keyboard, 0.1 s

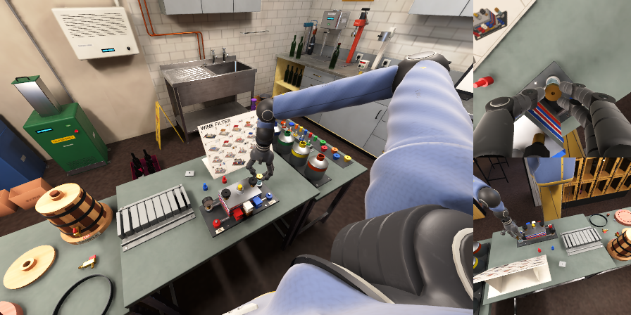R 116 670 603, 0 100 0, 96 0 -27, 23, tips 0 -24 176, 15 22 178, -15 21 178. Base. Camera 773, 0 67 74, 100 0 0

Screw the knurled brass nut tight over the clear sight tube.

> f1 x15
